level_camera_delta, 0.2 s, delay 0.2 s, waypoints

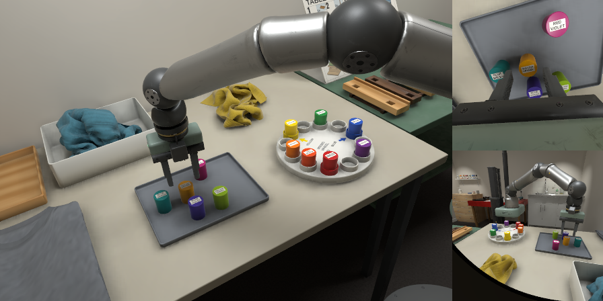R -144 522 616, 1 100 1, 95 -1 32, 50. Base. Camera 1361, -5 60 80, 100 9 0

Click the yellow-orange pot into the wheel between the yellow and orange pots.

R500512501500500500500 B500500500
